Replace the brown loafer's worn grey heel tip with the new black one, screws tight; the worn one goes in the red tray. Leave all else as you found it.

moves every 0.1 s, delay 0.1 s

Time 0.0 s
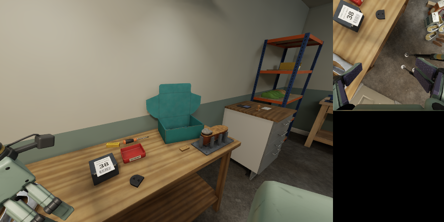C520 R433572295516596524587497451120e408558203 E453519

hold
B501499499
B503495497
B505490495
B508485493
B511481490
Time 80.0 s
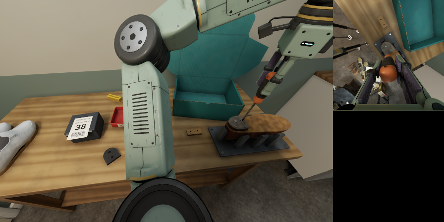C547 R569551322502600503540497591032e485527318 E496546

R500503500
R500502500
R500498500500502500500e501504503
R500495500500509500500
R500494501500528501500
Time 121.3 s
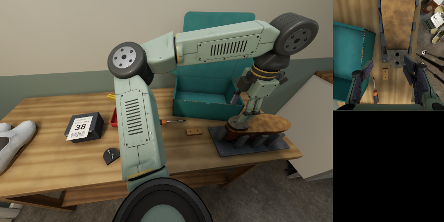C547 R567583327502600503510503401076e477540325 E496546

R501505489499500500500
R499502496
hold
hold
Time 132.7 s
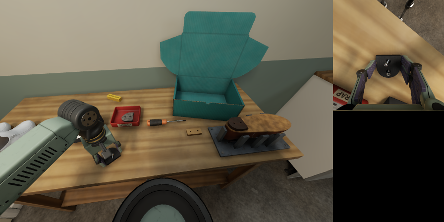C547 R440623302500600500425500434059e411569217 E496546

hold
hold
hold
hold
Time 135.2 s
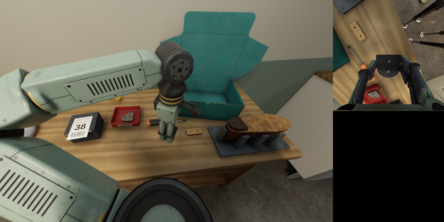C547 R502592312499600500465499406058e419542274 E496546

R548489508501489499500e533499555
R548489507500489499500e538495549
R547490507500489500500e540496545
R547490508501489500500e543499543
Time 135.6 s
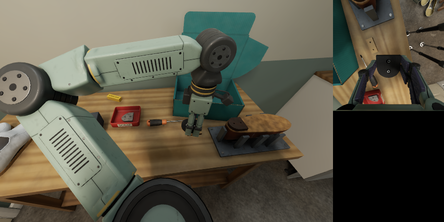C547 R525586315499600499483499401058e438540303 E496546

R548491508501489499500e545500538
R549491508500489499500e547503536
R548492507500489499500e547499528
R546493507501489499500e547502525
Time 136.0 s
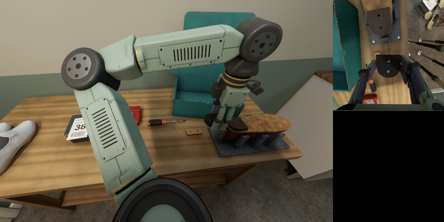C547 R546582319499600499500499400058e458540318 E496546

R539496506501491500500e539502518
R531499505501493500500
R517500503
hold
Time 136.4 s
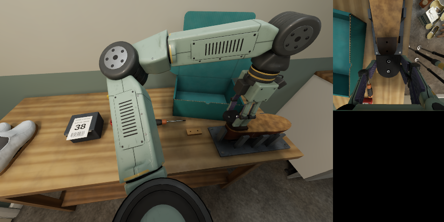C547 R559581321499600500510500401058e471540323 E496546

R499500501500500499500
hold
hold
hold
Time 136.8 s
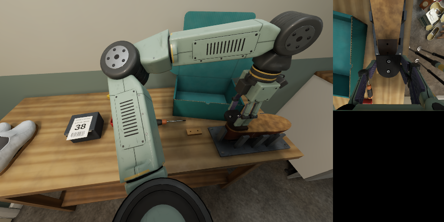C547 R559581321500600500510500401058e471539323 E496546

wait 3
R506504501
R513508502
R517510503
R517510503
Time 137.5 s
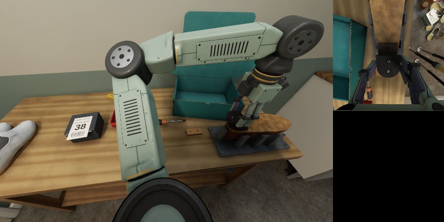C547 R563583321499600500510500401058e474540324 E496546

R514511502
R509510502
R504508501500499499500
R501506500
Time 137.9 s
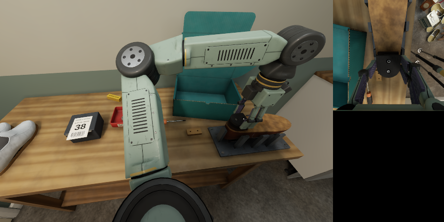C547 R568588322500600500511500401058e479541326 E496546

R500506500
R500505500
R500505500
R500505500
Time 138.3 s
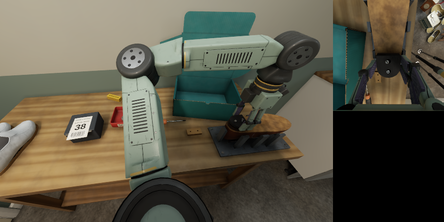C547 R568590322500600500511500401058e479542326 E496546

hold
hold
hold
R500498501
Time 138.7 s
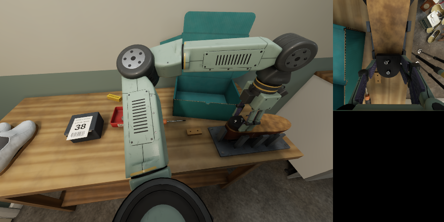C547 R568591322500600500511500401058e479543326 E496546

R500495501
R500492500
R500492500
R500495501
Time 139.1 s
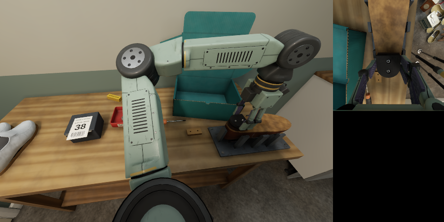C547 R568589323500600500511500401058e479542326 E496546

hold
hold
R500500500
R500502500
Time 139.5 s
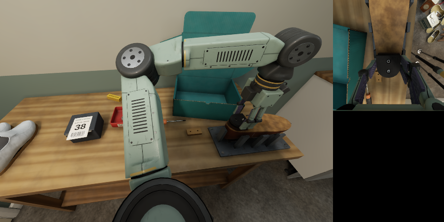C547 R568589323500600500511500401058e479542326 E496546

R500504500
R500504500
R500506500
R500505500
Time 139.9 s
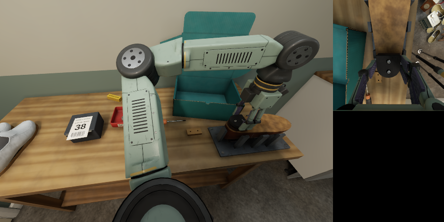C547 R568590323500600500511500401058e479542326 E496546

R500503500
hold
hold
R500501500500500500513
hold
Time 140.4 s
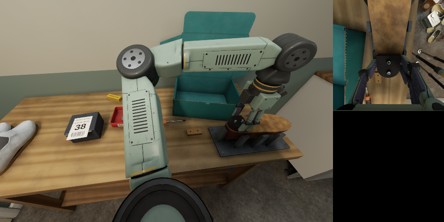C547 R568591323500600500511500401059e479543326 E496546

hold
hold
hold
hold
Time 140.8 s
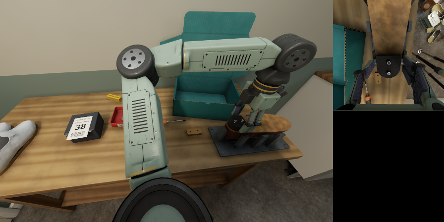C547 R568592323500600500511500401072e479543326 E496546

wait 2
R500494500
R500487500
R501485500
R499487500501501499478
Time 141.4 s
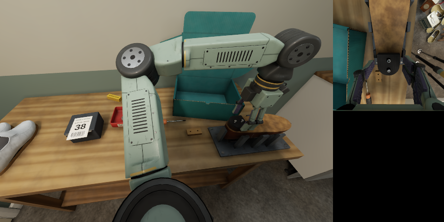C547 R568588323500600500511500401072e479542326 E496546

R489489503506500495500e483510501
R476490507512500490500e461519499
R462493510516500488500e442518489
R450496512518500489500
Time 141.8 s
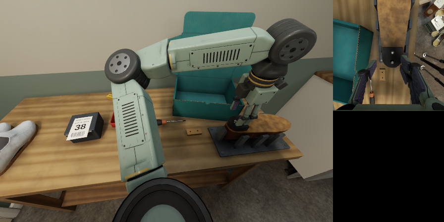C547 R559584325512598515512514402051e464546324 E496546

R443498514516499494500e431513468
R442500514512499499500e441511465
R442503513507499504500e451511466
R443504513504499506500e459515469
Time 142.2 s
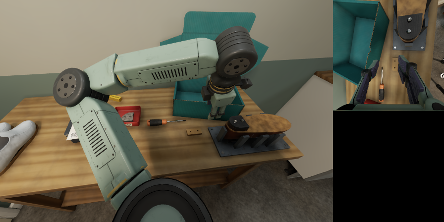C547 R537583330517593533514531406050e443551313 E496546

R442505513502498507500e463516468
R441506513501498507500e465511462
R442507513499499507500e466500453
R442508512497499506500e470501453
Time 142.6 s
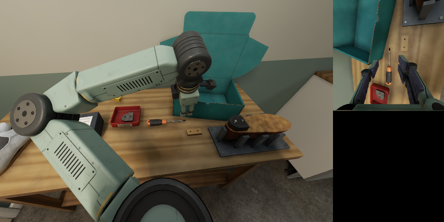C547 R512585336508593537512535407050e425558298 E496546

R443510512494500502500e475517462
R444513511490501496500e477524462
R447516511486502489500e480526463
R454518508484502485500e485532473
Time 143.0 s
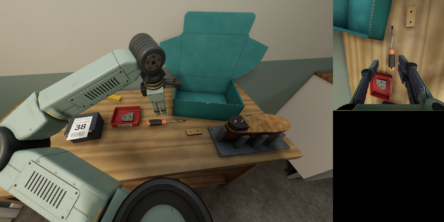C547 R485591341513596523512521403050e412566275 E496546

R468519506487502485500
R481519504491502489500
R493511502496501495500
hold
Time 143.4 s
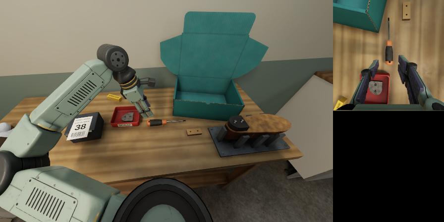C547 R476598343530595509511505401050e409577271 E496546

R500500500
hold
hold
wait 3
R503509500
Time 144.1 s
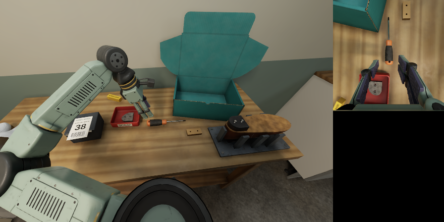C547 R475598343530595509512505401050e409578271 E496546

R506519501
R509531502500499500500
R510536502
R510535502
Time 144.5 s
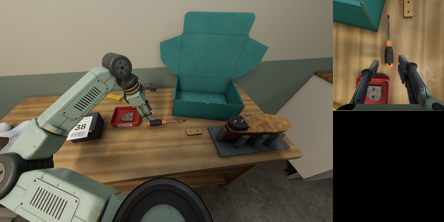C547 R478608344529595509512505401050e409584271 E496546

R509529502
R507523502
R505517501
R503509501
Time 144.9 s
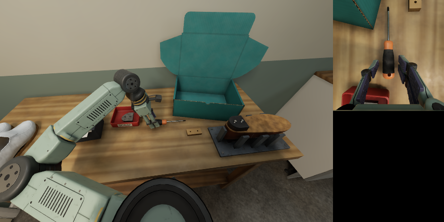C547 R481618344529595509513505401050e409588272 E496546

hold
hold
R500500499500500500460
R500500500500500500460
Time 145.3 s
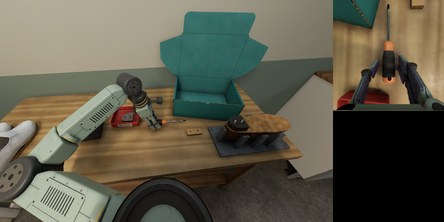C547 R482621345529595509513505401050e410589272 E496546

R500500500500500500460
R500500500500500500460
R500500500500500500465
hold
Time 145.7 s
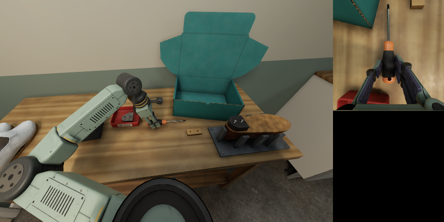C547 R482621345529595509513505401033e410589272 E496546

hold
hold
hold
hold
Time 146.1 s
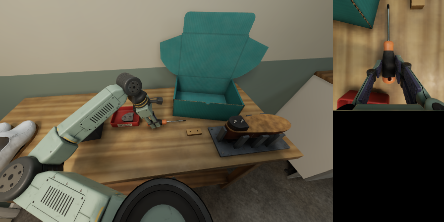C547 R482621345529595509513505401032e410589272 E496546

R503490496496496498500
R508479491490490497500
R516469483479480496500
R523464475469472494500
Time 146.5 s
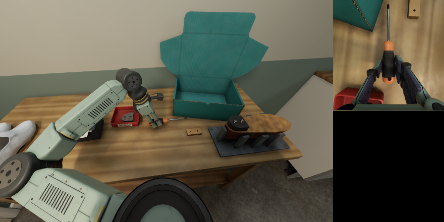C547 R485615342532595502523495403032e410586274 E496546

R527463471462467496500
R528466471459466499500
R530467471456466502500
R529470472456469505500
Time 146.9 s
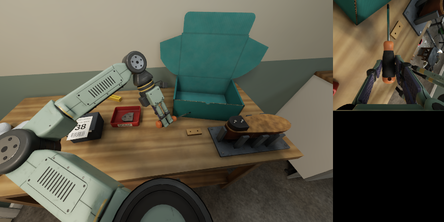C547 R498598328543583465566444449032e414569283 E496546

R529472474455471509500e513467513
R530474476454473512500
R531476478453476515500
R530479482453479518500
